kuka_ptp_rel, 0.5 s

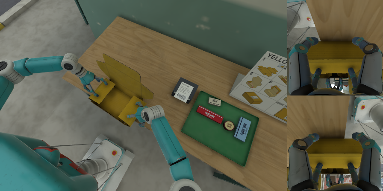R joints 75 63 -75 100 105 -59 -84, 483 -187 877, 3 44 -90, -66 69 31, 98, tips 0 -55 123, 57 0 123, 0 57 123, -58 0 124. L joints 73 48 -66 89 100 -68 -88, 508 117 878, -1 -44 -90, 75 59 -30, 106, tips 0 58 123, 57 0 123, 0 -62 122, -59 0 123. Torso joints 389. Base. Camera 337 -332 1632, 32 22 -92, 49 -87 -4

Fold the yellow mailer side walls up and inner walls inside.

R: PTP_REL {A1 -2.14, A2 -0.74, A3 1.94, A4 -0.73, A5 2.32, A6 2.52, A7 -2.26}
R: GRIP(79.9)
R: SET_thumb({thumb_x 0.0, thumb_y 0.7, thumb_z 0.1})
R: SET_index({index_x -6.2, index_y 0.0, index_z 0.0})
R: SET_middle({middle_x 0.0, middle_y -3.1, middle_z -0.4})
R: SET_ring({ring_x 4.9, ring_y 0.0, ring_z -0.1})
L: PTP_REL {A1 -1.95, A2 -0.66, A3 1.89, A4 -0.29, A5 1.66, A6 2.34, A7 -1.51}
L: GRIP(79.4)
L: SET_thumb({thumb_x 0.0, thumb_y -7.0, thumb_z 0.3})
L: SET_index({index_x -5.3, index_y 0.0, index_z 0.0})
L: SET_middle({middle_x 0.0, middle_y 3.1, middle_z -0.4})
L: SET_ring({ring_x 1.9, ring_y 0.0, ring_z 0.6})
